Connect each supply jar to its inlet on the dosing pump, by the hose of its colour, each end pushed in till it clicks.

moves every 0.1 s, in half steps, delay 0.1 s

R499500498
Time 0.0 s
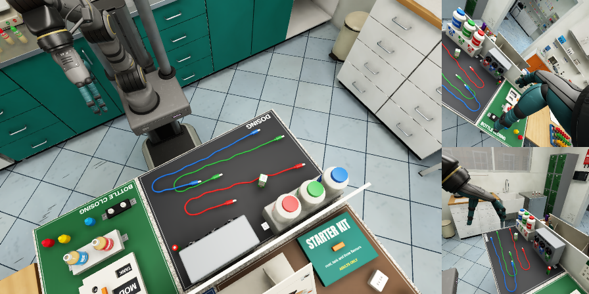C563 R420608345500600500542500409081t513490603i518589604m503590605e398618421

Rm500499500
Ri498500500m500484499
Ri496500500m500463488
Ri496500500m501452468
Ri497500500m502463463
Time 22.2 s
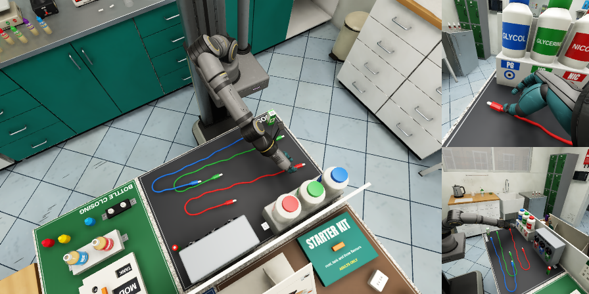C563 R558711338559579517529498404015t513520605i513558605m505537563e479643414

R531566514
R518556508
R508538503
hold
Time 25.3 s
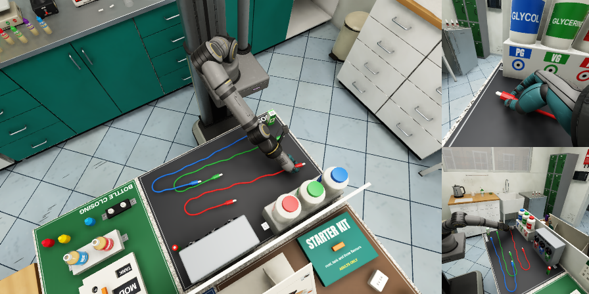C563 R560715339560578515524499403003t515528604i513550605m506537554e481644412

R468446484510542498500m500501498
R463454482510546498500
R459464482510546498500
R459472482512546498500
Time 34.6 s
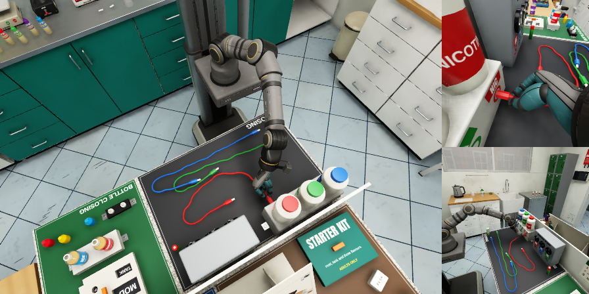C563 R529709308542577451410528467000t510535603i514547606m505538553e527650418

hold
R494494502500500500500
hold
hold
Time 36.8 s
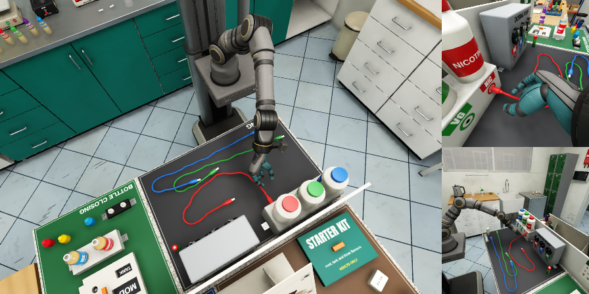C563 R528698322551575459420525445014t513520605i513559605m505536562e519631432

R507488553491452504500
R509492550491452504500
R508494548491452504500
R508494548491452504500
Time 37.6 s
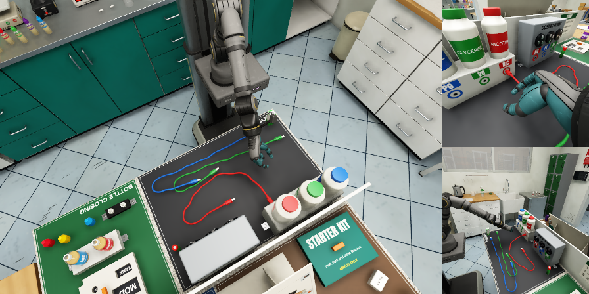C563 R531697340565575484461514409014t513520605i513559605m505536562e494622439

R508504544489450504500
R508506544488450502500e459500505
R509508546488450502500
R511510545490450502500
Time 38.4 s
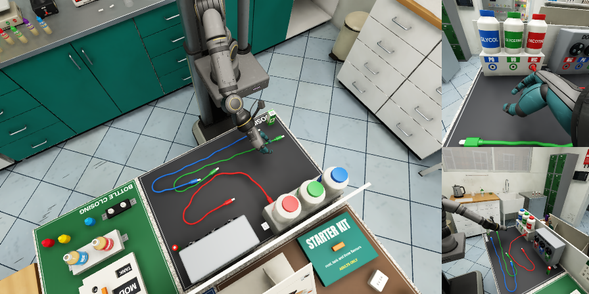C563 R534700356563577510513503401014t513520605i513559605m505536562e484622440

R513526561491452504500
R514528563491456504500
R510522548494470502500
hold
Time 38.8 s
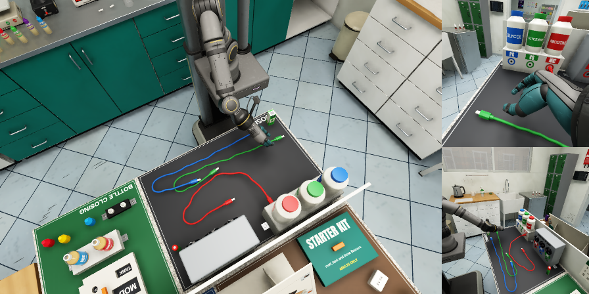C563 R536704365558579520534498406014t513520605i513559605m505536562e483623440

R502504510
hold
hold
hold
hold
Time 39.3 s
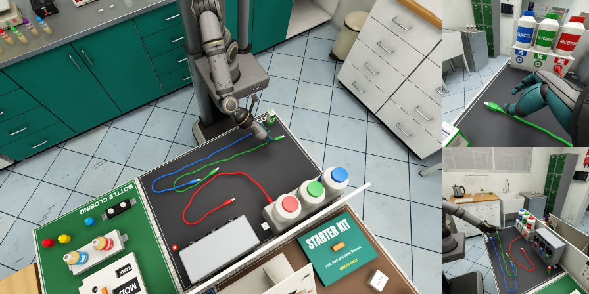C563 R536705367557579522538498408014t513520605i513559605m505536562e482622440

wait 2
R518516508
R536534516
R547554521502498499500
R542564520
R531564514
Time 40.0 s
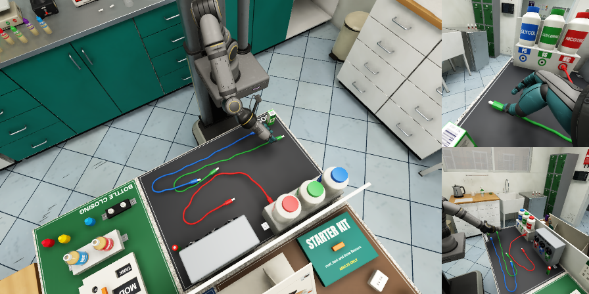C563 R542712370557579523539498408014t513520605i513559605m505536562e481625436

R518556508
R508536503
R503518501
hold
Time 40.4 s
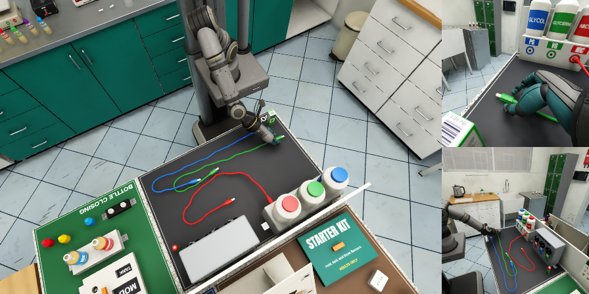C563 R545719371557579523539499408014t513520605i513559605m505536562e478628430

R500502500
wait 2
Rt499502500i500497500
Rt499505500i500495500
Ri500495500
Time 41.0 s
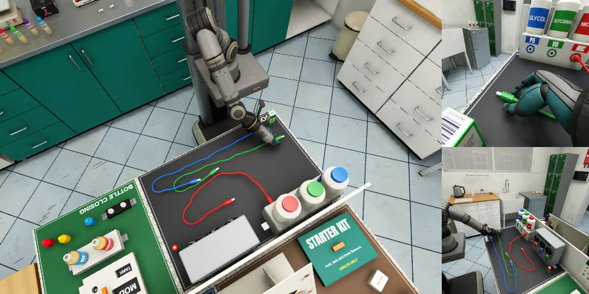C563 R545719371557579523539499408012t514522605i513556606m505536562e478628430

Rt499505500i500495500
Rt499505500i500495500
Rt498505500i500494500
Rt499506500i501494500
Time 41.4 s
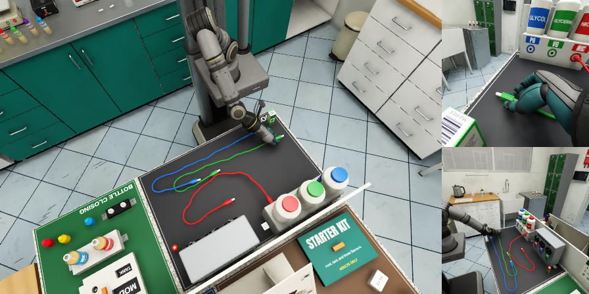C563 R545719371557579523539499408006t514525605i513551606m505536562e478628430

Rt499507498i501494498
Rt500517494i503485494m500500498
Rt501526488i504476488m500500497
Rt502528487i505475487
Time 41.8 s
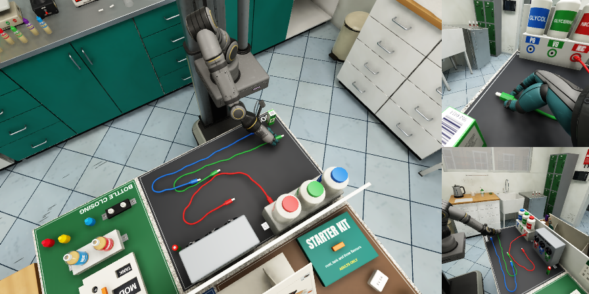C563 R545719371557579523539499408003t515527605i514550606m505536561e478628430

Rt501528487i504474486m500500497
Rt500520492i503480491m500500497
Rt499513496i502487496
R499496498i502487495m500500497
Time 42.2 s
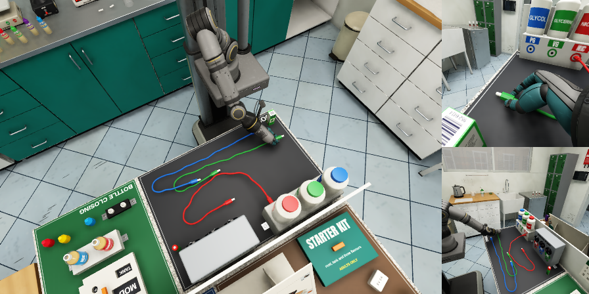C563 R545719371557579523539499408003t514528605i513550606m505536557e478629430

R499478496500504500500t500513496
R499456492502508499500m500500498
R499434487504520499500m500500498
R500424483506530500500
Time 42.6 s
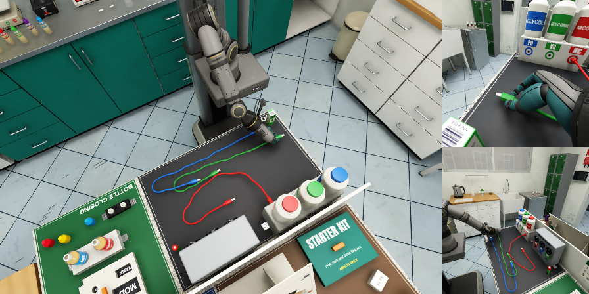C563 R545714370558578521535499406004t513527605i513550605m505537555e480625435

R498426479508540499500m500501498
R499434475510544498500
R497446469512546498500
R495456464513546499500
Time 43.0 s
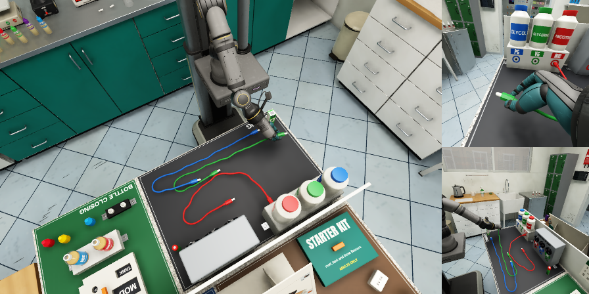C563 R544702365563577510510505401004t513527605i513550605m505538553e488620445

R495464459513548499500
R495470455511548500500
R495478453510548498500
R496484450510548498500
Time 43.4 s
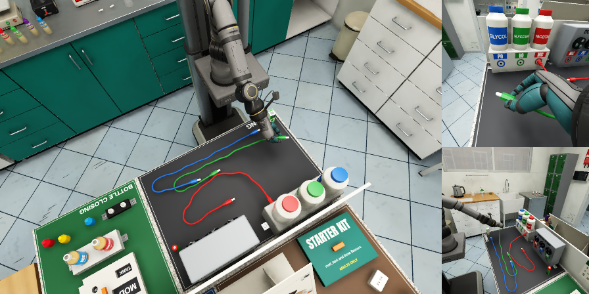C563 R544698359564577500487511401004t513527605i513550605m505538553e492619447

R496490450510548498500
R495494448510548498500
R495496448510548498500t502517494i503484494
R493498449508550499500t502520493i503482493
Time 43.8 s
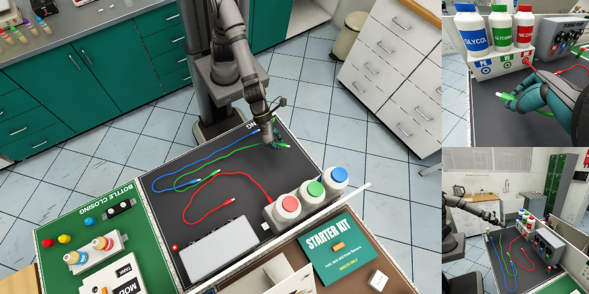C563 R543697351564576489463517409004t513527605i513550605m505538553e498620445

R495500448509550501500t503522491i504479491
R494502446509550501500t503524490i504477489
R498506445509548501500t503526489i505474488
R500510444509548501500t503524490i505476489
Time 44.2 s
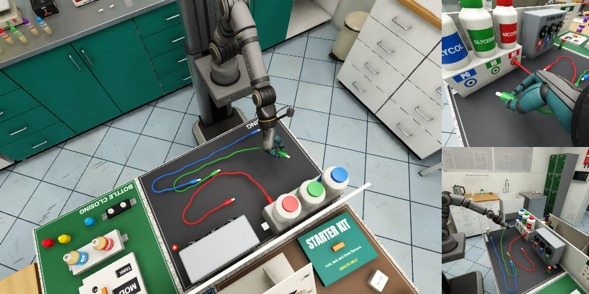C563 R542697342559577477441522423003t514528605i514550606m505538553e507623442

R504516443509548501500t503521491i504478490
R505522440509548501500t502514496i502486495
R510532436510548498500t502514495
R513540433510546498500t501513496i502487495
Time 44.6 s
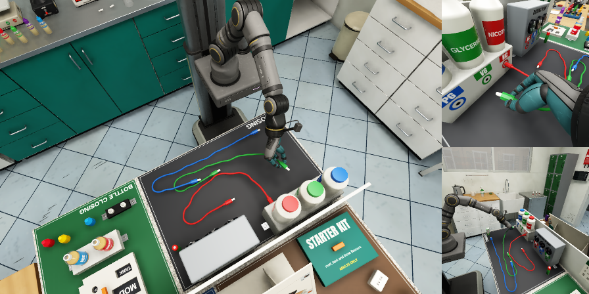C563 R543701333551579467423526442004t514527605i513550606m505538553e517629435

R516546436506534500500t502516495i503484494
R514546443t502519493i503481492
R511534462t503522492i504479491
Rt502514495i502486495
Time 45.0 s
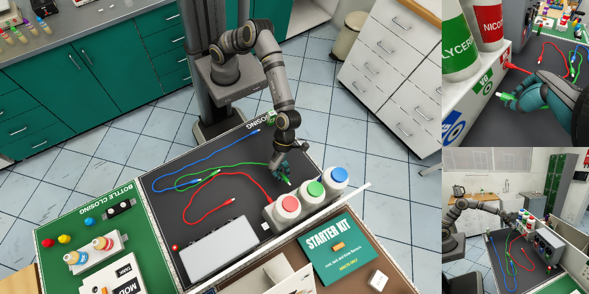C563 R545708323546580462415527455004t514528605i513550606m505538553e524639426

R502506493499502498500t502513496
R499502498
hold
hold
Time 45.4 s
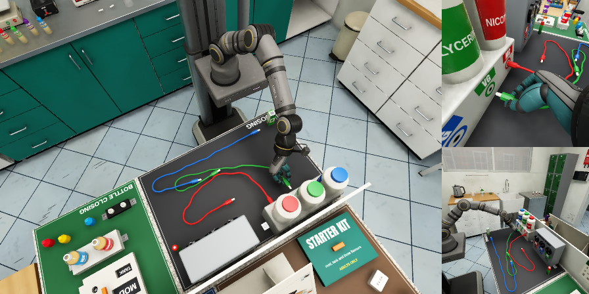C563 R546709322546580461415528455004t514527605i513550606m505538553e525640425

hold
R499498498
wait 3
R503498490500504500500
R506498483497508499500
R507498480497508499500
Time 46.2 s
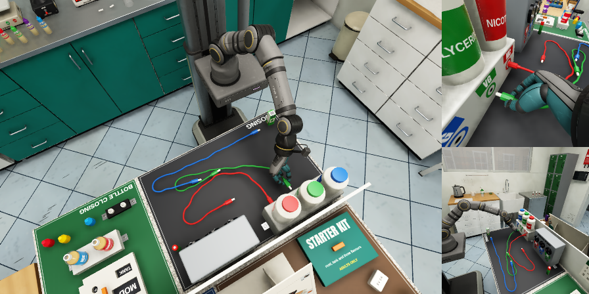C563 R546708320546579460414528457004t514527605i513550606m505538553e525641424

R508500482
R508498486
R505500490
R503498492
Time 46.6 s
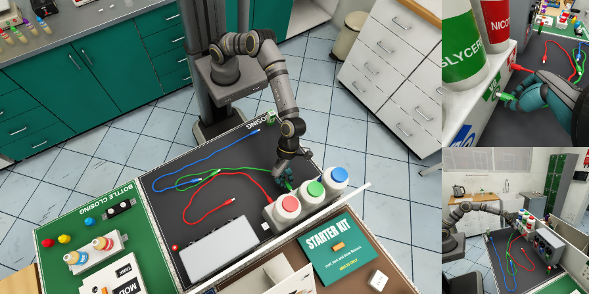C563 R547708318545579459413528458004t514527605i513550606m505538553e526644423

hold
hold
Rt503516495i503484494
Rt503519493i503481492
Rt504521492i504479491
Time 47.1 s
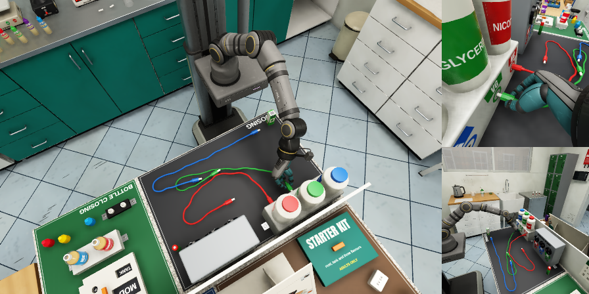C563 R547708318545579459413528458004t513528605i513550606m505538553e526644422

R501500497t504525489i505475488
R504500494t505527488i506473487
R505498492
R506498489i506473486
R508500488t505526488
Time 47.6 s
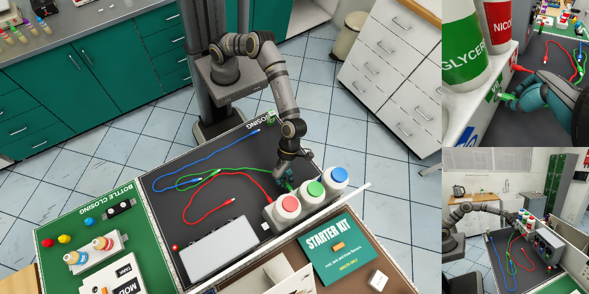C563 R548708318545579459413528458003t513528604i513550606m505538553e526645422

R512500487
R512500487
R511502489
hold
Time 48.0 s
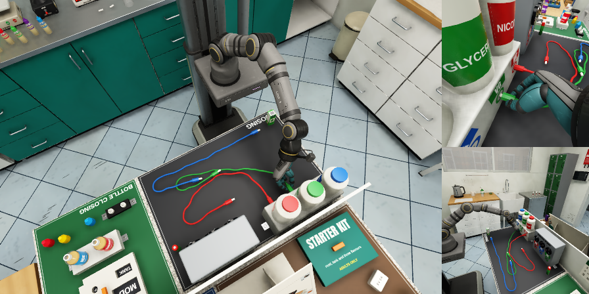C563 R548708317545579459413528459003t512529604i513551606m505538553e526646421

hold
R508500493
hold
hold
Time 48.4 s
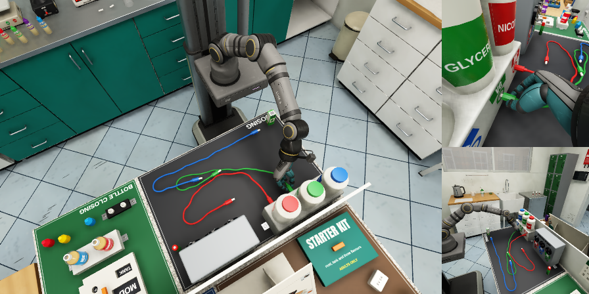C563 R548708316545579459413528459002t512529604i513551606m505538553e526646421

R503500497t504513496i503485495
R500500500t500499500i500499500
R496502506497506499500i500501500
R492504512495512498500t500498500i500501500
